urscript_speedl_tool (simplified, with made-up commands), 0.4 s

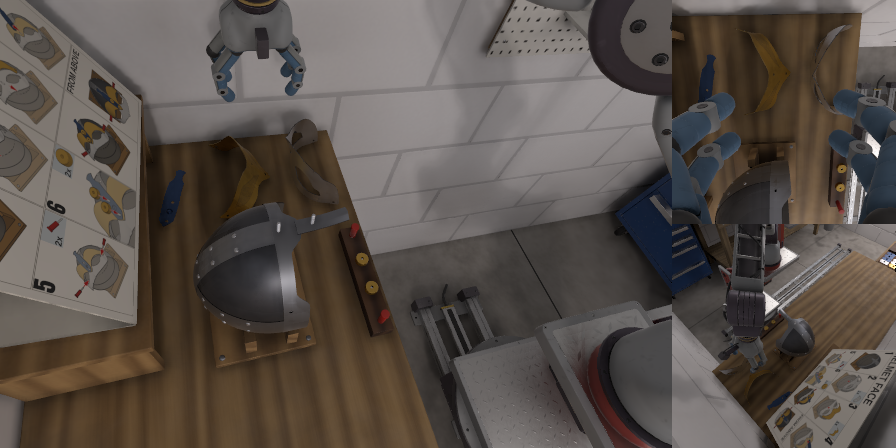R -60 418 524, -1 98 20, 96 -4 27, 76, tips 18 -46 146, 18 46 147, -18 46 147, -18 -47 147. Base. Camera 702, 13 83 54, 99 -15 0

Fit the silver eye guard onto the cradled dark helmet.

speedl(in_tool([0.017, 0.081, 0.191, -0.23, -0.30, -0.03]), a=5)
rq_move(154)
set_thumb([0.000, 0.016, 0.000])
set_index([0.000, -0.034, 0.000])
set_middle([0.000, -0.034, 0.000])
set_ring([0.000, 0.034, 0.000])
set_base([0.000, 0.000, 0.000])
